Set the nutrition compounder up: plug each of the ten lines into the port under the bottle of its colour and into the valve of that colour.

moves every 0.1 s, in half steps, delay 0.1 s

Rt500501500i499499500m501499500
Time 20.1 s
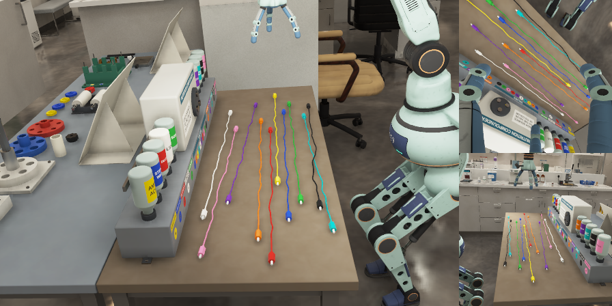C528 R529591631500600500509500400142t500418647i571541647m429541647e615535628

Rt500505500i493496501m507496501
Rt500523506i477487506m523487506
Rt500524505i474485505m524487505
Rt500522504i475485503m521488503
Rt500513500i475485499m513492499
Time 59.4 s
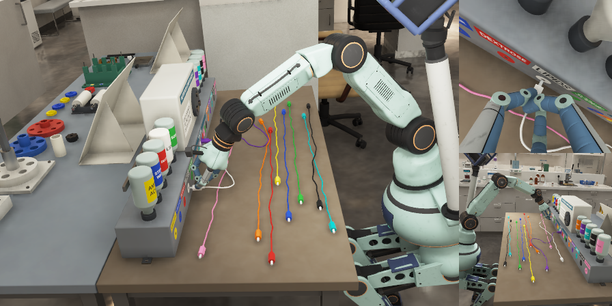C528 R462674541448585506504495600005t500495644i489494626m496514648e571593567

R499504502502498514500
R500500503500492503500
R496496505499486489500
R492494501497498480500
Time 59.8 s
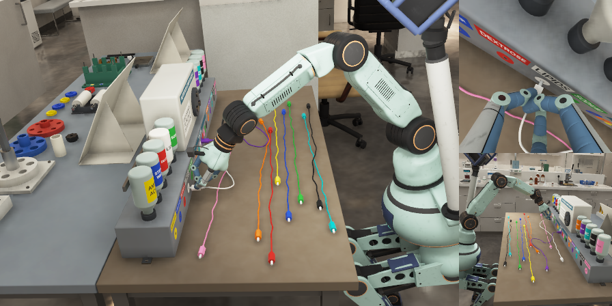C528 R462674542445583505501495600005t500495644i489494626m496514648e572592568

R492494497499512482500
R495500494501518496500
R496504495501516511500
R498504499501504516500
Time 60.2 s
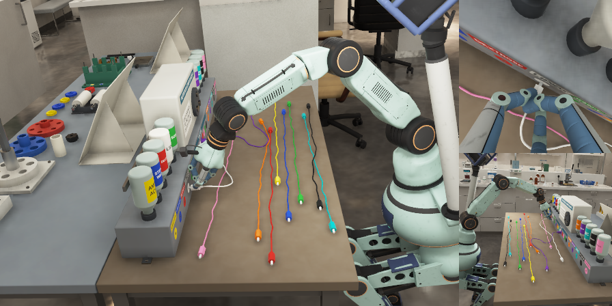C528 R461674541452587508508495600005t500495644i489494626m496514648e569595566

R498504503501492511500
R495502504500490503500
R490500503501496496500
R489500501499500494500
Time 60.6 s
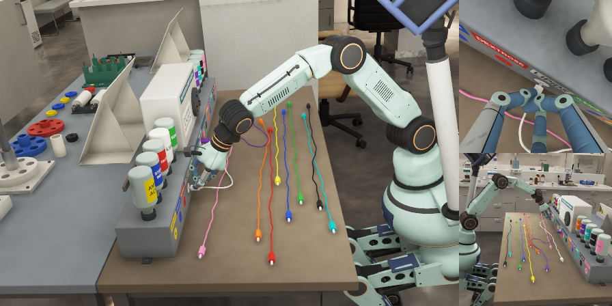C528 R461674542447585507504495600005t500495644i489494626m496514648e571594567

R489500501498500496500
hold
R494502501500500503500
R497504500
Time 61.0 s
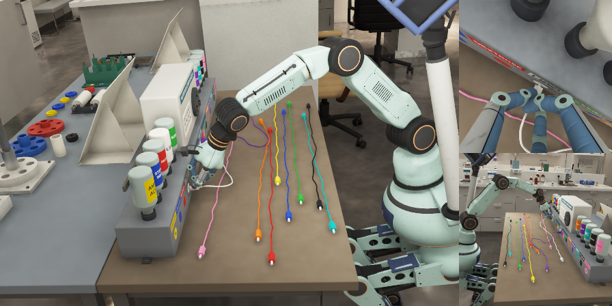C528 R460674542449586506504496600005t500495644i489494626m496514648e569595567

R500502500
hold
hold
hold
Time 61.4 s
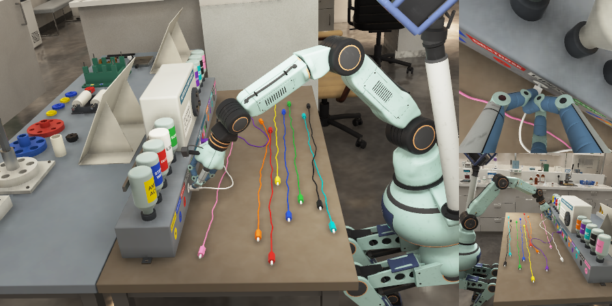C528 R460674542448585506505495600004t500496643i489494626m495514649e570595567

Rt500478503m489506500
Rt500483500m489506499
Rt500483499m490507499
Rt500488501m493502500
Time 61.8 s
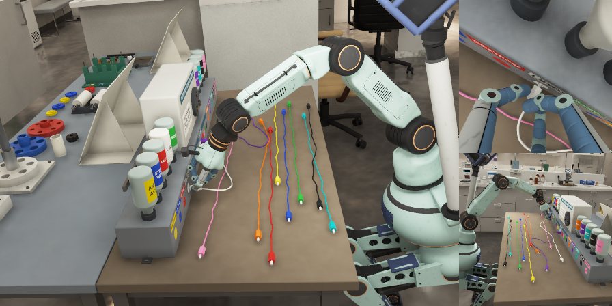C528 R460674542448585506505495600019t500481644i489494626m488517648e570595567

Rt500496502m496496500
Rt500501502m498493500
Rt500504501m499494499
Rt500504500m500496499
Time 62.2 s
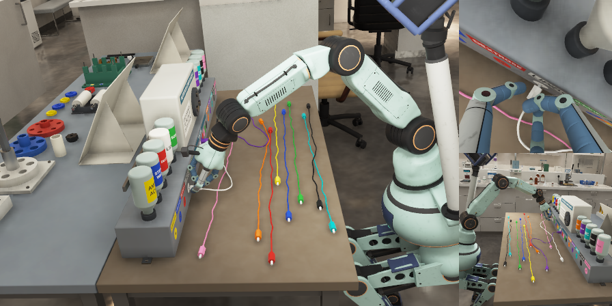C528 R460674542448585506505495600023t500476645i490494626m483514648e570595567

Rt500502500m499494499
Rt500499501m499493498
Rt500499501m499492498
Rt500499501
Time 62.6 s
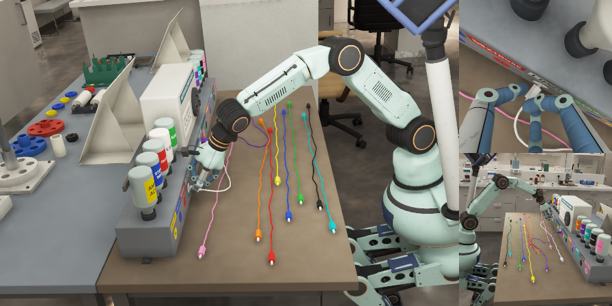C528 R460674542448585506505495600020t500477646i490494626m482509646e570595567

Rm500498500
Rt500504500m502500501
Rm504502502
Rm505503502
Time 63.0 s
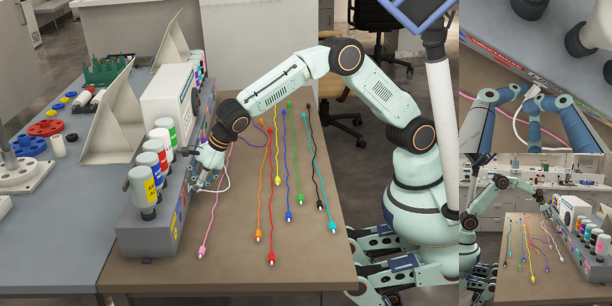C528 R460674542448585506505495600019t500479647i490494626m482508647e570595567

Rm505503501
Rm504501499
Rm501499497
Rm497496496
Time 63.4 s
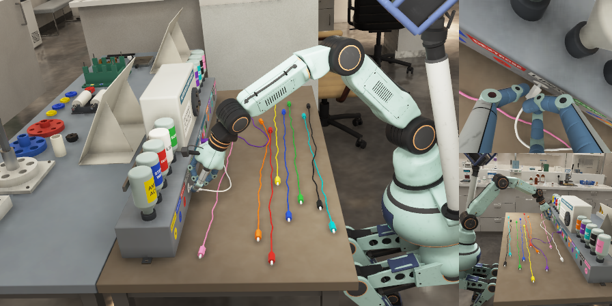C528 R460674542448585506505495600017t500481647i490494626m487512648e570595567

Rm493495497
Rm491494497
Rm491494500
Rm493496503
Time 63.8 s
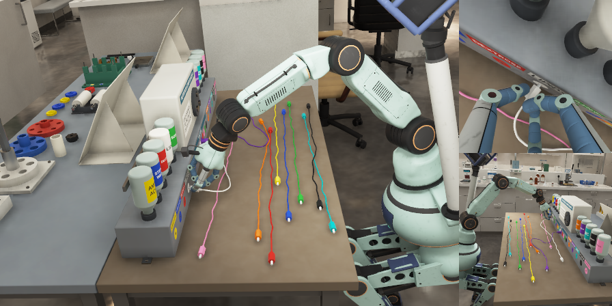C528 R460674542448585506505495600018t500481647i490494626m481507644e570595567

Rm501499504
Rm512502502
Rt500501499m518506501
Rm522509498
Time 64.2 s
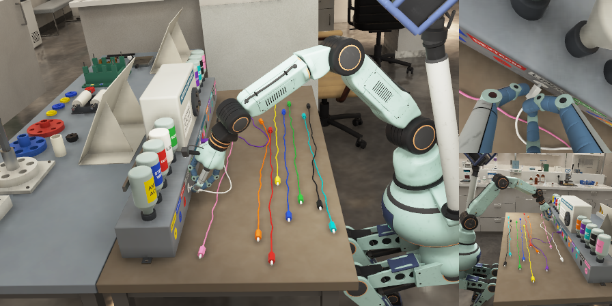C528 R460674542449586506505495600020t500481647i490494626m478508649e570594567

Rt500499500m525507494
Rt500499501m517501491
Rm495496498
Rt500506500m493490501
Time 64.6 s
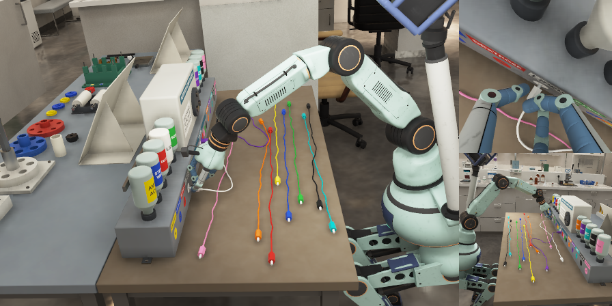C528 R460674542448585506505495600015t500481647i490494626m502515643e570595567

Rt500511500m495489503
Rm499488502
Rm499483500
Rm499480498
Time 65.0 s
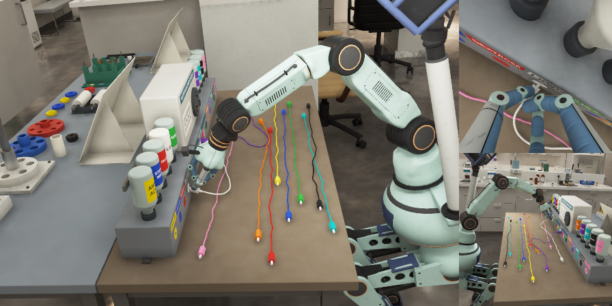C528 R460674542448585506505495600003t500491647i490494626m495506647e570594567

Rm500492498
Rm502501498
Rm502504498
Rm502503498
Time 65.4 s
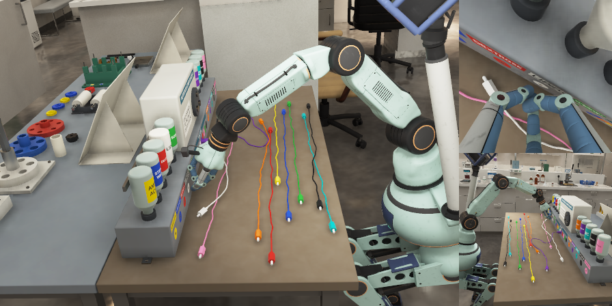C528 R460674542448585506505495600004t500489648i490494626m493500647e570595567

Rm501501499
Rm501500499
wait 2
Rt500490500m490506501
hold
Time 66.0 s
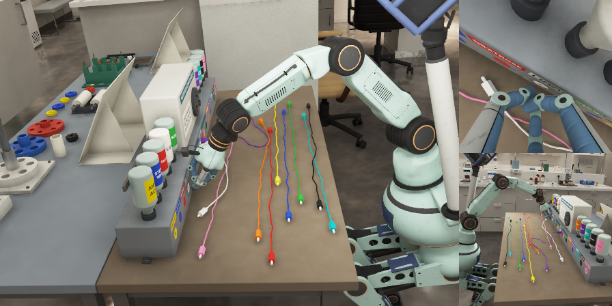C528 R460674542448585506505495600003t500491647i490494626m493504646e570595567

hold
hold
hold
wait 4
R511490496500496500500
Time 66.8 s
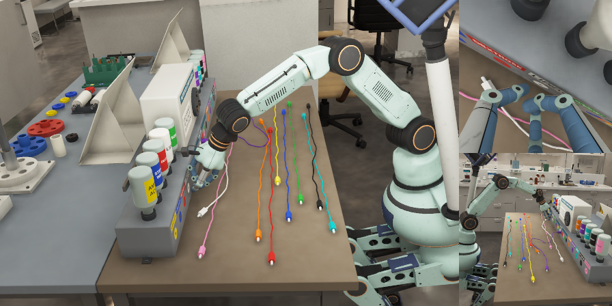C528 R460674542448585506505495600017t500481647i490494626m483509647e570595567

R519480492500492500500
R517480488504482498500
R511488486506470495500
R507492485505464494500
